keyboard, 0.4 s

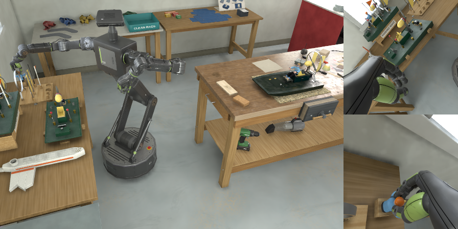R -1209 1109 1915, 0 100 -3, -99 1 15, 15, tips 15 28 124, 24 56 126, 7 60 126, -10 41 66, -21 39 60. L -272 937 1406, 0 100 1, 100 0 -2, 5, tips 15 -37 125, 24 -57 126, 6 -57 125, -10 -40 66, -21 -39 60. Base. Camera 1231, 1 62 78, 100 -1 0

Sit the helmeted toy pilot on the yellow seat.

R> x15 thumb 1 8 -3 index -1 -5 -3 middle -1 -4 -3 ring 0 0 -4 little 1 1 -4
